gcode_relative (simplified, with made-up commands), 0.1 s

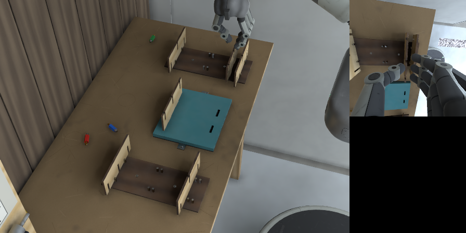R 535 -299 1004, -11 -3 -99, -99 -12 11, 13, tips 0 -19 175, 30 18 178, 0 17 178, -30 17 178. Base. Camera 131 965 2083, 30 -59 -74, -91 -42 -3

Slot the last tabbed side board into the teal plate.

G91 G1 X-0.2 Y0.1 Z-8.8 A0.0 B0.0 C-0.3 S13.2
